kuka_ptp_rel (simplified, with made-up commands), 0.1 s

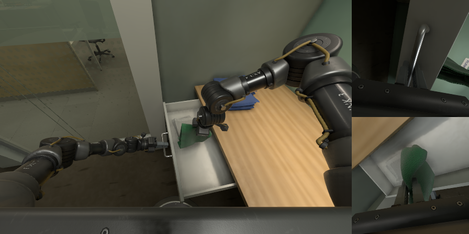R joints 98 15 -118 119 -64 -27 106, 488 -113 950, 35 7 -93, -93 10 -35, 11. L joints 47 31 -104 72 6 26 -42, 487 62 759, 17 -91 -37, 7 -37 93, 12. Torso joints 805. Base. Head 0 52. Camera 125 -1 1496, 62 0 -78, 0 -100 0

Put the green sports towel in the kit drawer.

R: PTP_REL {A1 -0.17, A2 -0.25, A3 -0.30, A4 1.17, A5 -0.59, A6 -1.05, A7 1.11}
R: GRIP(6.2)
L: PTP_REL {A1 0.03, A2 0.02, A3 -0.01, A4 0.07, A5 -0.01, A6 -0.06, A7 0.00}
L: GRIP(0.0)
